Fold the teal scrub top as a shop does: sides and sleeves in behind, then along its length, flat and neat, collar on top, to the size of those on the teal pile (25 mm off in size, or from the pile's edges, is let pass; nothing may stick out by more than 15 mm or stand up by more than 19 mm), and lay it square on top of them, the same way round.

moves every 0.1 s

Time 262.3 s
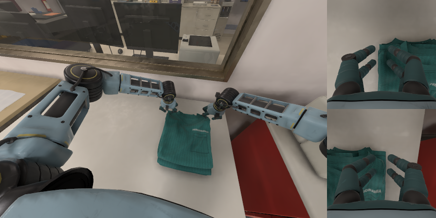C550 R571633349506595530598500480025t519479631i519521631m481521631r481479631e604554270 L508633362506595531598500480026t519521631i519479631m481480631r481521631e439551318 E515550

R500519498 L500519499
R500513498 L500513499
R499508498 L500508498t500499500i500502500m500501500r500498500
L500504499i500500499m500499500r500499500
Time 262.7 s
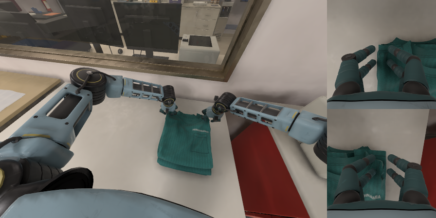C550 R571638349506595530598500480025t519479631i519521631m481521631r481479631e603556270 L508638362506595531598500480025t519521631i519479631m481480631r481521631e441553318 E515550

R498501499i500499500 Li500501500m500501500
R497500500t500505498i500491497m500491497r500509497 L500500499t500495499i500509498m500508498r500492498
Rt500504500i500495500m500496500r500505500 Lt500496500i500504500m500504500r500496500
R497499500m500496500 L500499499t500496499i500506498m500506498r500494498
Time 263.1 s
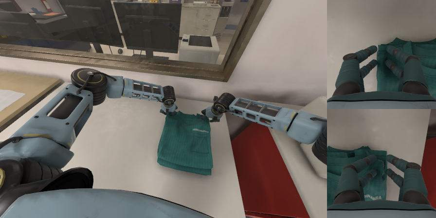C550 R570638349506595530598500480017t519483630i519516630m481516630r481484630e602557270 L508639362506595531598500480016t519517630i519485630m481484630r481516630e441554318 E515550

Rt500499501i500500501m500501501r500499501 L500499499t500487495i500519492m500520492r500480492
R498499499t500508497i500486495m500487495r500513495 Lt500498499i500504499m500504499r500496499
Rt500504500i500497500m500497500r500503500 Lt500490496i500515493m500515493r500484493
R498499499t500509497i500486495m500486495r500514495 L500499499t500503502i500497502m500500501r500500501
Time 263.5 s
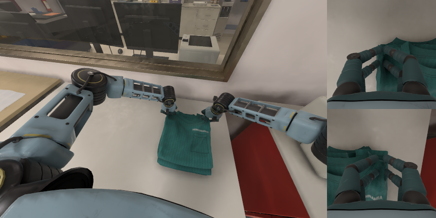C550 R570638349506595530598500480005t519488629i519509629m481510629r481490629e602557271 L508639362506595531598500480000t519510628i519494627m481490628r481509628e441554318 E515550

Rt500499502i500504503m500503503r500497503 Lt500492497i500511495m500515493r500485493
Rt500506498i500490496m500491497r500510496 Lt500502502i500497503m500501501r500499501
Rt500496502i500505503m500504502r500497502 Lt500494498i500509496m500513494r500486494
Rt500498501 Lt500502501i500497502m500501500r500499500
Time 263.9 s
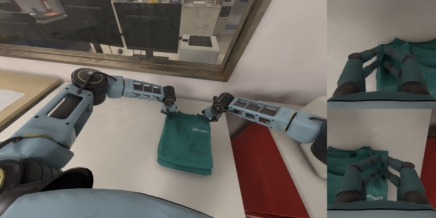C550 R569638349506595530598500480000t519491629i519505628m481508629r481491629e602557271 L509639362506595531598500480000t519509629i519496627m481491629r481509629e441554318 E515550

Rt500501500i500499500m500497499r500503499 Lt500494497i500509496m500513494r500487494
R499499499t500503501i500498501m500498501r500503501 L500500499t500501501i500498502m500501500r500498500
Lt500491496i500513493m500517492r500483491
Rt500503501i500498501m500498501r500503501 Lt500500503i500498504m500496502r500504502
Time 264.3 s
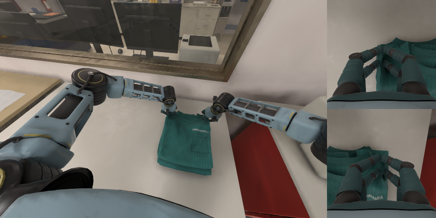C550 R569638349506595530598500480000t519491631i519506630m481509631r481491631e602557271 L509639362506595531598500480000t519509629i519496628m481491629r481508629e441554318 E515550

Rt500504500i500497500m500496500r500505500 Lt500500502
Rt500505500i500496500m500495500r500506500 Lt500499502i500499503
Rt500506500i500495500m500494500r500507499 Lt500496500i500503501
Rt500506500i500494500m500493500r500508499 Lt500495500i500505500
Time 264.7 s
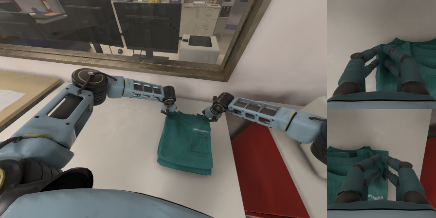C550 R569638349506595530598500480000t519493632i519506632m481509632r481492633e602557271 L509639362506595531598500480000t519509631i519495631m481487631r481512631e441554318 E515550

Rt500504498i500495498m500494497r500507497 Lt500494500i500505500m500499500
Rt500515492i500478488m500477488r500525487 Lt500494499i500505499
Rt500527483i500462472m500461472r500540471 Lt500493498i500505497m500502499r500497499
Rt500535474i500453455m500451455r500549453 Lt500483491i500526485m500523490r500477489
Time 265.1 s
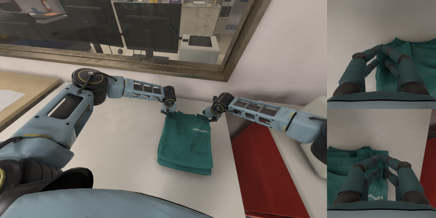C550 R569638349506595530598500480000t519495632i519505632m481509633r481493633e602557271 L509639362506595531598500480000t519506632i519494633m481487631r481512631e441554318 E515550

Rt500534474i500454455m500452455 Lt500472481i500541467m500538475r500462474
Rm500452454 Lt500467474i500547454m500542464r500458463
hold
hold
Lt500469476
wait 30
R500497499 L499496499500500499500
R500494500501500501500 L499494499
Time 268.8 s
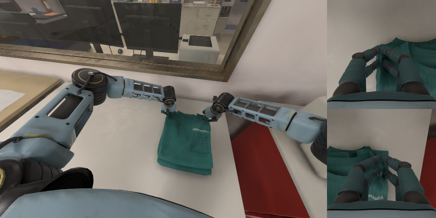C550 R569638349506595530598500480000t518497631i519505632m481508633r481493633e602557271 L509639362506595531598500480000t519504631i519495632m481491630r481508630e441554318 E515550

R501491500501500502500 L499491499500500498500
R501489501502500503500 L499490500500500498500
R502489502 L500489501500500497500
R502490503502500503500 L500489502501500497500
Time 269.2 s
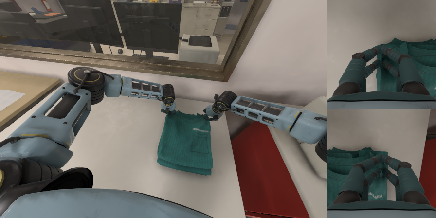C550 R570635350504595532598503480000t518497631i519505632m481508633r481493633e603556270 L509636362508595531598498480000t519504631i519495632m481491630r481508630e439552318 E515550

R502492504502500503500 L500491503501500496500
R503494505502500503500 L500493504501500496500
R503496506502500503500 L500495504500500496500
R503497508502500504500 L500496506500500496500
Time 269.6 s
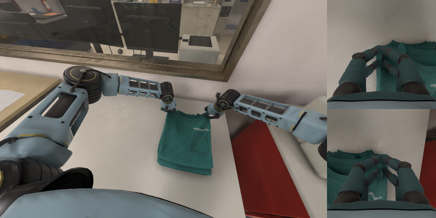C550 R571633351500594534598507480000t518497631i519505632m481508633r481493633e604555269 L509633364512594531598494480000t519504631i519495632m481491630r481508630e437552318 E515550

R503497509502500504500 L500497507501500496500
R504498511502500503500 L500497509501500496500
R503498511502500503500 L500497509501500496500
R503498511503500503500 L500498510501500496500e500501500
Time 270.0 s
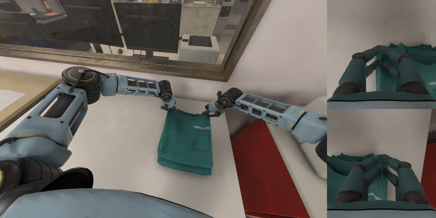C550 R572633355497593535597511480000t518497631i519505632m481508633r481493633e604556269 L509633367516593532598490480000t519504631i519495632m481491630r481508630e436552318 E515550

R503498510e496501504 L500498509501500496500e501500499
R502499508502500502500 L501498508
R502499505
L500499502
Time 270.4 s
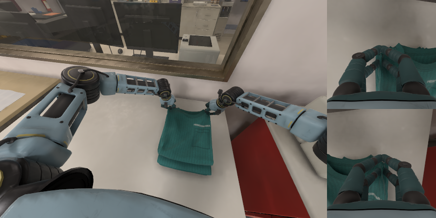C550 R572632358494593537597514481000t518497631i519505632m481508633r481493633e603556270 L510632369519593533597487480000t519504631i519495632m481491630r481508630e436552318 E515550

R500499500
hold
hold
L499500499
hold
hold
hold
hold
hold
Rr500549452
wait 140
Rm500452455
hold
L500499499500500499500
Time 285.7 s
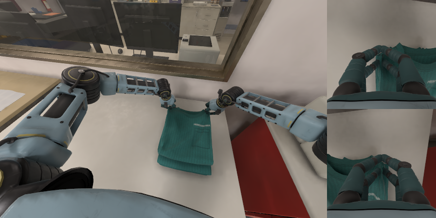C550 R573632359494592538597514481000t518497631i519505632m481508633r481493633e603556270 L510632370519593533597487480000t519504631i519495632m481491630r481508630e436552318 E515550

R500503499501500503500 L499503499500500497500
R501508498501500506500 L498508499499500493500
R502512497502500510500 L497512498498500490500
R502514497502500511500 L497514499498500488500
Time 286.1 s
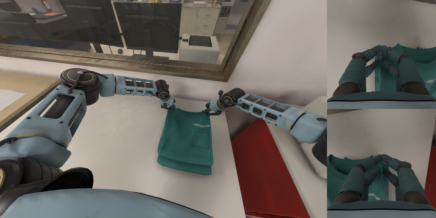C550 R573634358489592538596519481000t518497631i519505632m481508633r481493633e604558269 L509634370524592532596481480000t519504631i519495632m481491630r481508630e434554318 E515550

R502513497502500510500 L497513498498500490500
R501512497502500507500 L497511498499500492500
R501508497t500528479i500458463m500457463r500545461 L497508498t500474481i500542463m500537472r500463471
R501504498501500502500t500516491i500474483m500472483r500529482 Lt500487492i500524484m500523489r500478488
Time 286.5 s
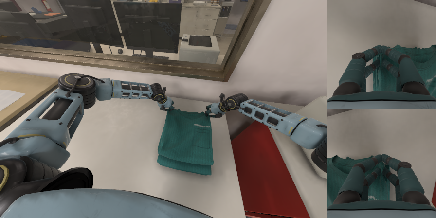C550 R573638358481590540594528481000t518497631i519505632m481508632r481493633e605562267 L509638370533589530594472481000t519504631i519495632m481491630r481508630e430557317 E515550

R501501498t500491499i500505497m500502497r500498496 L498501499t500509500i500495497m500497500r500503500
R502499498t500491500i500506499m500504499r500496498 L497499499t500508501i500493499m500497502r500504502
R502498498t500487500i500512499m500511498r500489497 L497498499t500515501i500484500m500486501r500514501
R502496498t500492501i500508501m500509500r500491499 L497496499t500507501i500492501m500492501r500509501
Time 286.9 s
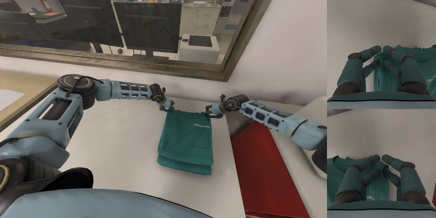C550 R574639358480589541594529481007t519488631i519511631m481511631r481488631e606562266 L508638370534589530594471481008t519513631i519489631m481487631r481513631e430557317 E515550

R502492498499500499500t500490500i500511500m500511500r500488499 L497492499499500502500t500509500i500489500m500489500r500511500
R501487499498500497500i500508500r500493500 L498487499499500504500m500495500r500505500
R499480498496499494500 L500480498498501507500
R496473497494499490500m500502500r500499501 L502473497498501511500m500499500
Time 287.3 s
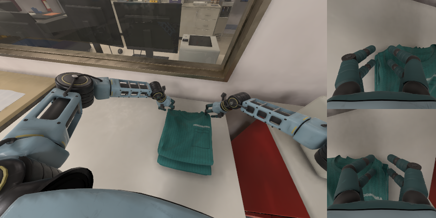C550 R574635357483591539595526481026t519478631i519521631m481521631r481478630e606560267 L507635370531591529595474481026t519521631i519479631m481478631r481522631e430555317 E515550

R492469493491499487500 L505469493497501515500
R490468489489499485500 L506468489496501518500
R488473482490499485500 L507473481496501518500
R487480475491499486500 L505481474497501516500
